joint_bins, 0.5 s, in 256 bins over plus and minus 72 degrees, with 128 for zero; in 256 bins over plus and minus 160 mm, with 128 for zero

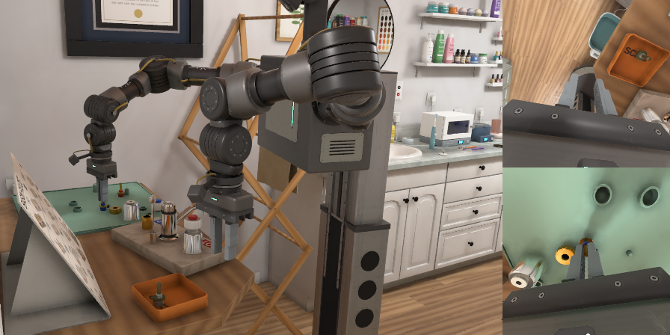R joints 94 38 -120 78 -63 8 -73, 579 -374 51, 0 0 -100, 43 -90 0, 7. L joints 118 57 -126 129 -72 5 3, 402 375 164, 0 0 -100, 43 -90 0, 28. Torso joints 784. Base. Camera 663 1221 550, -34 -91 -24, -94 34 3

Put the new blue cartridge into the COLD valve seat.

139 129 128 136 121 132 133 0 128 128 128 128 128 128 128 65 128 128 128 128
